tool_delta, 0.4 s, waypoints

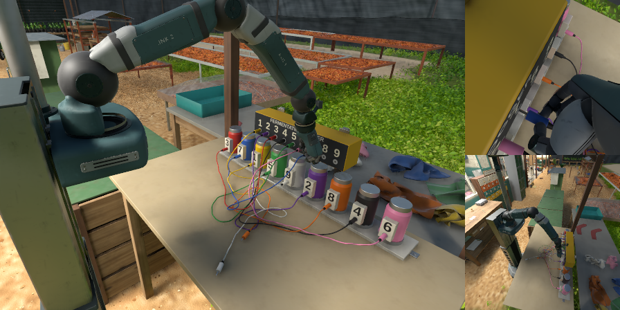R 263 467 901, -9 78 62, 46 59 -67, 0, tips 17 35 106, 19 56 108, 5 40 64. Base. Camera 1540, 0 46 89, 100 0 0

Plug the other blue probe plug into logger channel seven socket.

R507500502t503519488i504480486m500500499
